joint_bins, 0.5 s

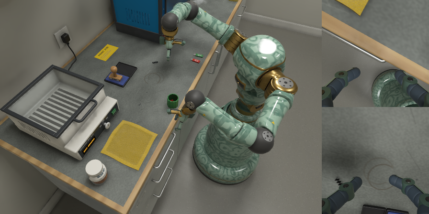R joints 131 44 -94 95 113 -105 -11, 418 -161 984, 0 0 -100, 44 90 0, 26, tips 0 -19 96, 0 18 96. L joints 102 44 -72 96 86 -91 123, 494 135 900, 27 -16 -95, -34 -94 6, 34, tips 0 25 97, 0 -20 97. Torso joints 210. Camera 699 569 1629, -19 -58 -79, -95 32 -1

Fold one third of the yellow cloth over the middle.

155 165 106 130 129 115 91 80 128 128 128 128 128 128 113 90 137 59 107 176 50 59 128 125 128 128 129 128 128
